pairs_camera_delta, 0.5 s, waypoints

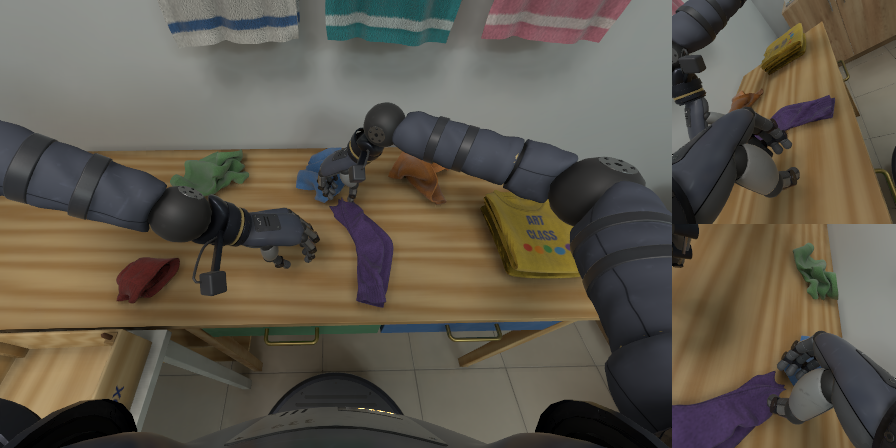R 10 -68 661, 14 59 80, -92 -22 32, 35, tips 15 22 124, 21 71 125, 4 72 125, -13 72 122, -28 74 110. L -75 67 523, 13 54 83, -93 36 -9, 26, tips 15 -26 124, 21 -67 125, 4 -68 125, -13 -68 122, -28 -70 109. Base. Head 0 54. Camera 1356, 0 -58 -81

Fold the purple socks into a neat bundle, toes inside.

R: position x=+11 y=-6 z=+27 rotation rx=+1.2 ry=+17.7 rz=+30.3 thumb thumb_x=+0 thumb_y=+0 thumb_z=+0 index index_x=+0 index_y=+0 index_z=+0 middle middle_x=+0 middle_y=+0 middle_z=+0 ring ring_x=+0 ring_y=+0 ring_z=+0 little little_x=+0 little_y=+0 little_z=+0 | L: position x=+0 y=+0 z=+0 grip=+1 thumb thumb_x=+0 thumb_y=+0 thumb_z=+0 index index_x=+0 index_y=-1 index_z=+0 middle middle_x=+0 middle_y=+1 middle_z=-1 ring ring_x=+0 ring_y=+0 ring_z=+1 little little_x=+0 little_y=+0 little_z=+0
